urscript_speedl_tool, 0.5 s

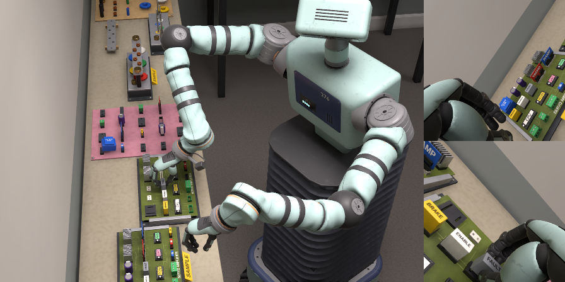R -142 1312 1267, -6 100 -2, -99 -6 -13, 8, tips 13 30 103, 19 51 105, 5 51 104. L -24 1135 892, 0 100 0, 99 0 -14, 10, tips 13 -28 105, 18 -51 105, 4 -51 106. Base. Camera 2160, 0 67 74, 100 0 0

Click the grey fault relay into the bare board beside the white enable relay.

speedl(in_tool([0.001, 0.001, -0.007, 0.00, 0.02, 0.00]), a=5) # right
rq_move(255) # right
set_thumb([0.000, 0.000, 0.000]) # right
set_index([0.000, 0.000, 0.000]) # right
set_middle([0.000, 0.000, 0.000]) # right
speedl(in_tool([0.000, 0.000, 0.000, 0.00, 0.00, 0.00]), a=5) # left
rq_move(223) # left
set_thumb([0.000, 0.000, 0.000]) # left
set_index([0.000, 0.000, 0.000]) # left
set_middle([0.000, 0.000, 0.000]) # left
set_base([0.000, 0.000, 0.000])
